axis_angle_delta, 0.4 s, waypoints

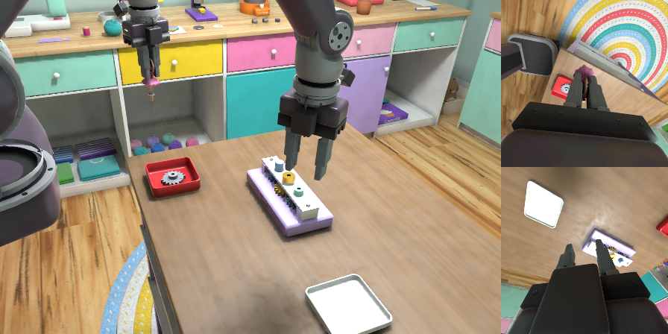R 491 -263 207, -1 1 -100, -34 94 1, 42. L 497 258 211, 0 0 -100, 100 0 0, 14. Base. Camera 20 -659 594, 56 63 -54, 76 -65 3

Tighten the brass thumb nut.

right position: -0.4 0.0 0.2; rotation: 0.20 -0.95 0.25 0.2
left position: -0.4 0.0 0.3; rotation: 0.14 -0.97 0.19 0.2; gripper: 0.9
base: 0.1 -3.0 -7.9
